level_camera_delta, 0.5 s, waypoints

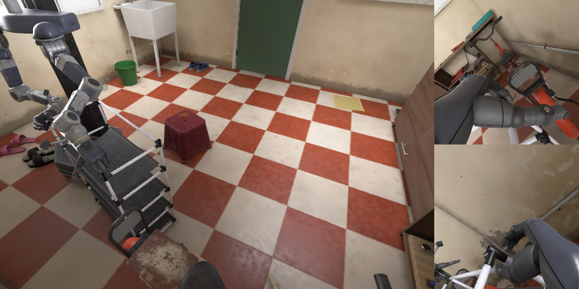R -863 673 890, 74 0 -67, -67 1 -74, 32, tips 14 24 125, 23 71 126, 6 72 126, -10 40 66, -21 39 60. L -447 657 545, 20 97 -17, -74 26 62, 57, tips 92 1 98, 22 -71 127, 4 -73 127, -10 -41 66, -21 -39 60. Base. Camera 1392, 1 67 74, 100 -1 0

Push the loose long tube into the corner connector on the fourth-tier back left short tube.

R504498495500501500505t501496500m500500500r500500499l500500499 L495504503501500501486t500500500i498512497m501517494r500500500l499500500
